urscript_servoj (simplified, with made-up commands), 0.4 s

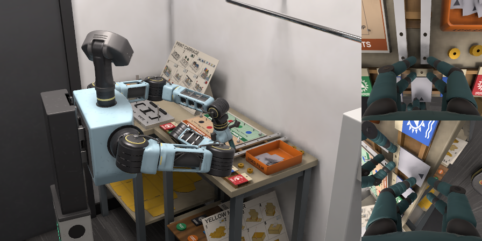R joints 78 13 -100 109 41 -68 -108, 430 101 14, 47 32 -82, -68 -46 -57, 20, tips 18 -18 131, 19 18 131, -19 18 131, -19 -18 131. L joints 80 27 -88 86 -108 83 -21, 544 98 25, 17 3 -98, 17 -99 0, 19, tips 19 18 131, 19 -18 131, -19 -19 131, -19 18 131. Torso joints 683. Base. Camera -222 -1435 1018, 32 84 -44, 93 -36 -2
right: servoj([1.3643, 0.2307, -1.7529, 1.8967, 0.7172, -1.1848, -1.8773])
right: rq_move(209)
right: set_thumb([0.018, -0.018, 0.131])
right: set_index([0.019, 0.018, 0.131])
right: set_middle([-0.019, 0.018, 0.131])
right: set_ring([-0.019, -0.018, 0.131])
left: servoj([1.3927, 0.4738, -1.5341, 1.4992, -1.8926, 1.4528, -0.3601])
left: rq_move(211)
left: set_thumb([0.019, 0.018, 0.131])
left: set_index([0.019, -0.018, 0.131])
left: set_middle([-0.019, -0.019, 0.131])
left: set_ring([-0.019, 0.018, 0.131])
set_torso([0.683])
set_base([0.000, 0.000, 0.0000])

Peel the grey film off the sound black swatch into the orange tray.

right: servoj([1.3659, 0.2245, -1.7478, 1.8550, 0.7316, -1.1598, -1.9056])
left: servoj([1.3861, 0.4723, -1.5385, 1.4931, -1.8972, 1.4441, -0.3624])
left: rq_move(212)
left: set_middle([-0.019, -0.018, 0.131])
left: set_ring([-0.019, 0.018, 0.132])
set_base([0.000, 0.000, 0.0001])
